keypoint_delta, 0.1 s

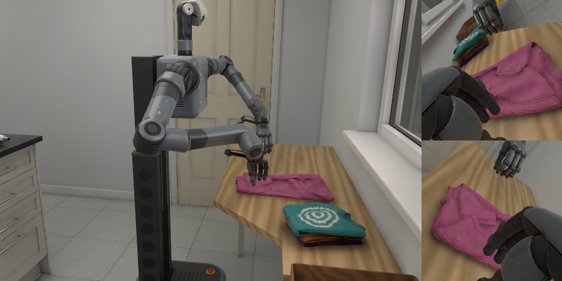R 177 514 1327, 6 99 13, 38 -15 91, 29, tips 16 24 124, 26 69 125, 6 70 125, -15 70 121. L 250 505 1689, 1 99 -16, -12 16 98, 30, tips 16 -24 123, 26 -70 124, 6 -70 124, -15 -70 121. Base. Camera 614, 0 26 97, 100 0 0

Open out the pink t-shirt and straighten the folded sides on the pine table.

R501500503497500495501499503t500500500i500500500m500500500r500500500 L500499498500501506501500497t500500500i500500500m500500500r500500500 B500500500
